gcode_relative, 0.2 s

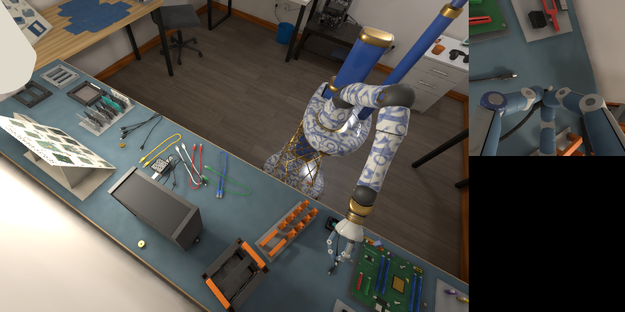R 723 176 121, 76 10 -64, 43 -82 38, 3, tips 0 -13 145, 3 2 141, -10 7 146. Base. Camera 1000 -170 953, -49 -18 -85, -45 89 7

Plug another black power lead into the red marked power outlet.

G91 G1 X-0.8 Y0.7 Z56.0 A0.0 B0.1 C2.1 S0.0
M100 (index) 1.2 -0.2 0.5
